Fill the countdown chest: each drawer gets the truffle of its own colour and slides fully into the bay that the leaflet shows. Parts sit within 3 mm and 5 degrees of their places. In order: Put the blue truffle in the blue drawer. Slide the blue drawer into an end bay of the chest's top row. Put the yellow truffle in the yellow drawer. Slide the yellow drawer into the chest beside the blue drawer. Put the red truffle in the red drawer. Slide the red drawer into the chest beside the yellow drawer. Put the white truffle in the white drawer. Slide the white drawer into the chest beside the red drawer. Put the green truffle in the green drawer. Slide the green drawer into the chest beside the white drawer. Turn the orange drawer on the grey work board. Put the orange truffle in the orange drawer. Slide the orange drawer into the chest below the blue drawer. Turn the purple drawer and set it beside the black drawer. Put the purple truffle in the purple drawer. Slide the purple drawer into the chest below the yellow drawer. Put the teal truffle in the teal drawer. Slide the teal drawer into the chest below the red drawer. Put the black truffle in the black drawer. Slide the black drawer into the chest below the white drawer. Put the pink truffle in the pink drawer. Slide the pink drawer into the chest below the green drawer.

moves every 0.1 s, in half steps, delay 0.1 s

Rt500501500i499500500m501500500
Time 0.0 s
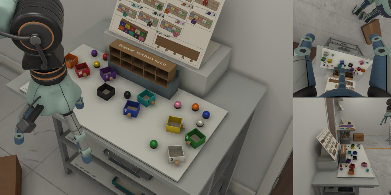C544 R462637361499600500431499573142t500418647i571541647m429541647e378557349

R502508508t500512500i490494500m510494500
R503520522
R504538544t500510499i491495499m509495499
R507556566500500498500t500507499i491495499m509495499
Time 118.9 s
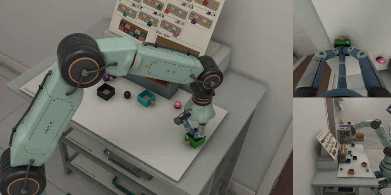C544 R546719432500600500485500599004t500490646i509505647m492505647e466630410

R500500500
R500498500t500494500i505503500m494503500
R500494500t500486500i512507500m487507500
R500490500500502500500t500487500m488507500
R496490496502512496500
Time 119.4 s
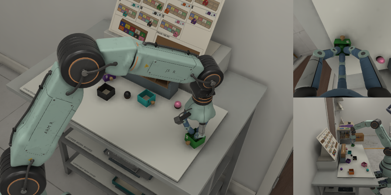C544 R546718432500600500485500599014t500484646i513508646m487507646e466630410

R490492492508526492500i504502500
R482492487517548487500
R477492483523566483500
R473492479529576485500
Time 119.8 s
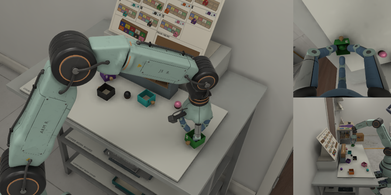C544 R544716431507600506506494600032t500476646i521512646m479512646e460626408

R473496479535580487500
R473508479536576489500
R475518481534566491500
R484528487524544495500
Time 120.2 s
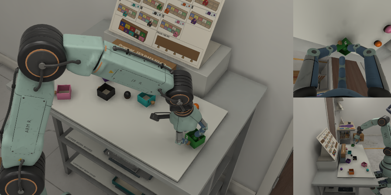C544 R539716427524595521557469576033t500476646i521512646m479512647e445620404

R492532494512522498500
R498520498504508500500
hold
hold
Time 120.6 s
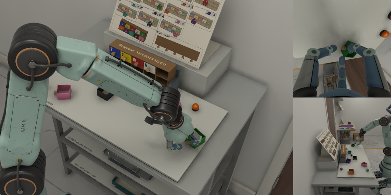C544 R537722425532591525571459557033t500476646i521512646m479512647e443619403

hold
hold
R502514504500502500500t500505500i496498500m504498500
R504526508
R504524508t500505500i496498500m504497500
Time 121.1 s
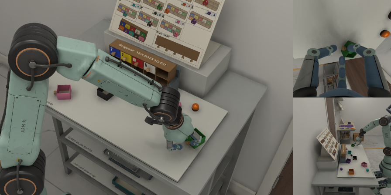C544 R537722425532591525571459557032t500476646i521512646m479512647e443619403

R504516504t500505500i496498500m504497500
R502510502t500505500i496498500m504497500
Rt500505500i496498500m504498500
R502502500t500504500i496497500m505498500
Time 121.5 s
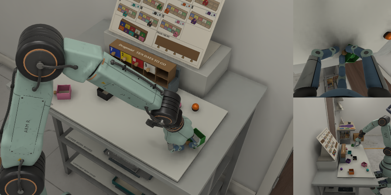C544 R538727426532591525572460557018t500484646i516509647m485509647e446620404

Rt500504500i496497500m505498500
Rt500504500i499500500m501500500
Rt500504500i500501499
Rt500504500i500501499
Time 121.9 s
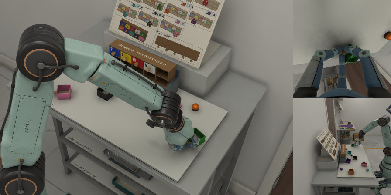C544 R538727426532591525572459557011t500489646i514507647m487507647e446620404

Rt500505500
Rt500501500i499500500m502499499
Rt500502498i494497498m506497497
Rt500504497i490495496m510494495
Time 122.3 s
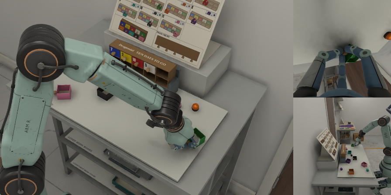C544 R538727426532591525572459557009t500494646i514508647m487507647e446620404

Rt500506496i488494494m512493494
Ri489495494
Rm511496494
R500498500
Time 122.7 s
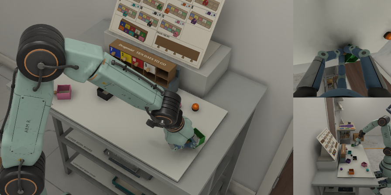C544 R538727426532591525572459557004t500496644i513506646m488505646e446620404

R500494500
R500490500
R498480502
R496466504
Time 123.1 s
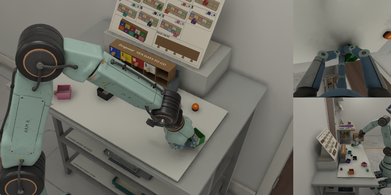C544 R538726426532591525572460557004t500496644i513505646m489505646e446620404

R489448516500498498500
R477434529502494498500
R460436546502488500500
R447448562500484500500
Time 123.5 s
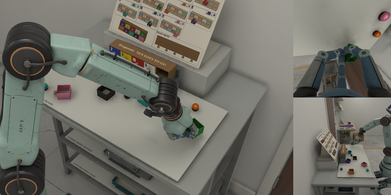C544 R535715430532591526570459558004t500496644i513505646m489505646e438618402

R439464578502482498500
R433476583502482498500
R430482587502480500500
R432486591504480500500
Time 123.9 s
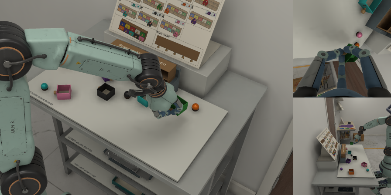C544 R522706446530590530562457566004t500496644i513505646m489505646e428616399

R442490592504482500500
R457492584502484500500
R477494567502488500500
R496496544
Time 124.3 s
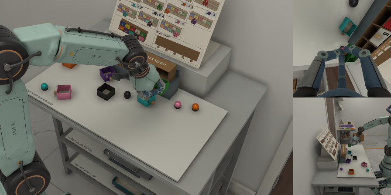C544 R509704465526590535552457573004t500496644i513505646m489505646e427616396

R503500522t500504498i489497495m512497495
R502500506502498500500
hold
Rm512496494
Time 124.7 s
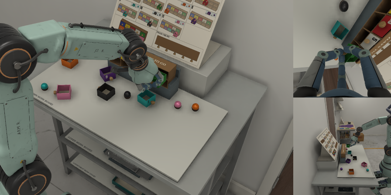C544 R509703471525590536551456574004t500496644i513506646m489505646e429616397

hold
hold
R504500504
R510500510
R515502521
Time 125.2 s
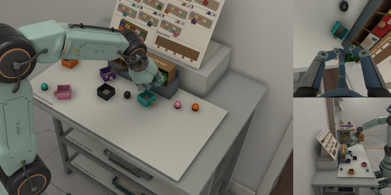C544 R509703471525590537550456574004t500496645i513506646m489505646e430616397

R519502529
R523500537i489498495
R524500539
R521502533
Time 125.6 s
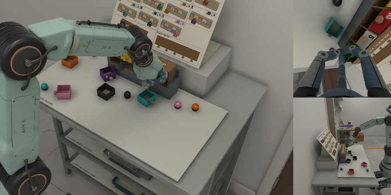C544 R513703477525590536550456574004t500496645i513506646m489505646e435617401

R515502525
R508500512
hold
hold
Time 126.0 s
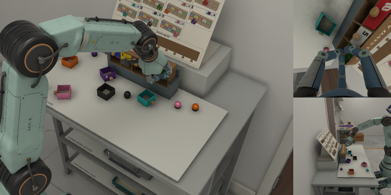C544 R516704482525590536550456574004t500496644i513506646m489505646e439619405

Rt500503499i492498496m510498495
Rt500501500i497499499m503499499
Rt500499500i501500500m499500500
Rt500497500i503502500m497501500
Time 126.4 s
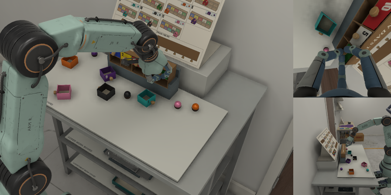C544 R516704482525590536550456574005t500496645i513506646m488505646e439619405

Rt500495500i504503500m496503500
Rt500488501i506505500m494505500
Rt500489501m497503500
Rt500492501
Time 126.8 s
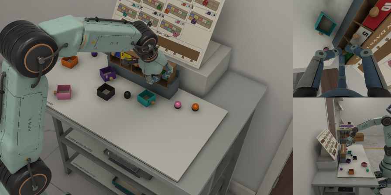C544 R516704482525590537550456574015t500489645i517508646m484508647e439619405

Ri503503501
Ri503504501
Rt500499500
hold
Ri503505501
R498500498t500501500i498501501m501500500
R489494484t500503499i497500499m504498498
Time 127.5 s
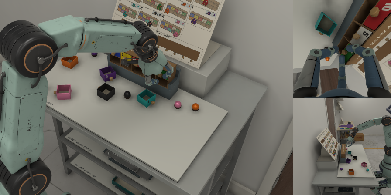C544 R516704482525590537550456574024t500481646i519510646m483509647e439619405

R477488469t500506498i492496497m509496496
R473490467498502502500t500508497i489494495m511494495
R471498477496506504500t500498501i500500501m498502501
R452506492494514508500m494503503
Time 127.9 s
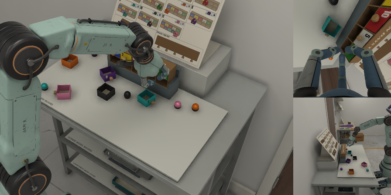C544 R513702478525590537550456574014t500485645i515509645m488507644e434617401

R428510505494518512500
R411514526493520514500
R406516546491520514500
R406518560491520514500
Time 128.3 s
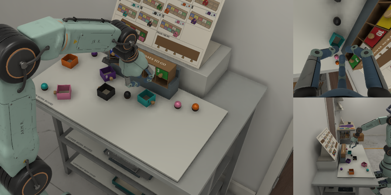C544 R500704477523593530561462570019t500482646i516509646m485509646e431616397

R407518564493520514500
R407516566495520516500
R409518566495520516500
R409518568493520514500
